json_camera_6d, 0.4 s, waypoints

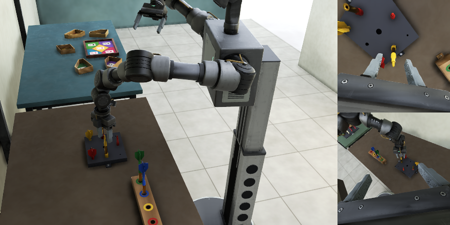R -99 -382 1598, -33 90 -29, -91 -23 34, 110. L -285 110 1569, -2 84 54, 77 36 -53, 53. Base. Camera 1077, 2 -84 -54
{"right": {"position": [-0.099, -0.382, 1.598], "rotation": [-0.242, -0.375, -0.895, -0.911, -0.229, 0.343], "gripper": 0.110}, "left": {"position": [-0.285, 0.110, 1.569], "rotation": [0.640, -0.407, 0.651, 0.768, 0.358, -0.531], "gripper": 0.053}, "base": [0.000, 0.000, 0.000]}

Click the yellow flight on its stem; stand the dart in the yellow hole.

{"right": {"position": [-0.100, -0.382, 1.598], "rotation": [-0.243, -0.375, -0.895, -0.911, -0.229, 0.343], "gripper": 0.110}, "left": {"position": [-0.308, 0.054, 1.568], "rotation": [0.280, -0.560, 0.780, 0.958, 0.219, -0.187], "gripper": 0.053}, "base": [0.000, 0.000, 0.000]}
